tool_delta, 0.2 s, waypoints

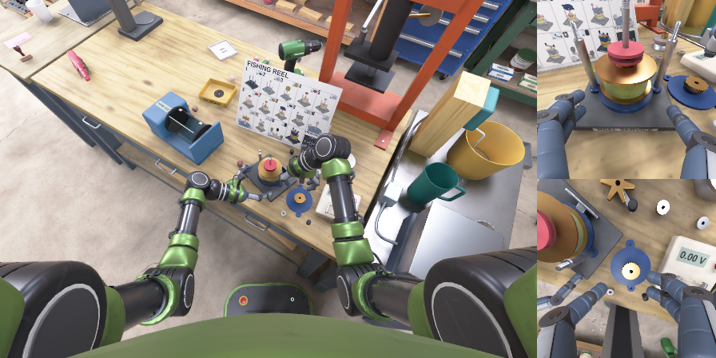R 105 787 385, 3 100 0, 100 -3 -6, 52, tips 0 -35 145, 12 34 146, -12 34 146. L -37 853 433, 67 47 58, 62 8 -78, 112, tips 0 65 145, 12 -64 147, -12 -64 146. Base. Camera 1802, 0 89 46, 100 0 0

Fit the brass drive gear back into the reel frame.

R490510548499500500501t500500500i500500500 L500500500500500500499t500500500i500500500m500500500 B500500500
